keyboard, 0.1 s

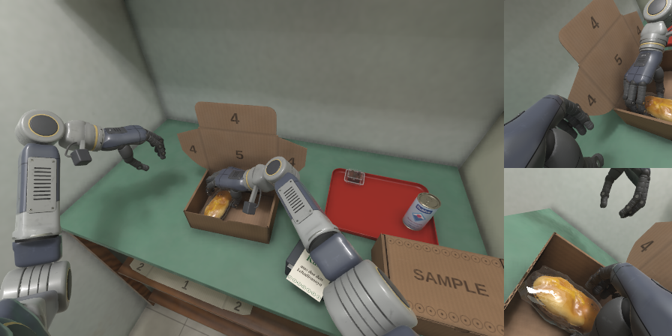R -125 554 453, -33 93 15, -85 -36 38, 68, tips 15 5 125, 21 88 125, 4 88 126, -12 88 122, -28 90 109. L -296 410 475, 19 97 16, -74 25 -63, 36, tips 15 -21 124, 21 -72 126, 4 -72 126, -13 -73 121, -27 -75 109. Base. Camera 1411, -4 69 72, 100 6 0

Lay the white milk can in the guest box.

R> d1 r16 s1
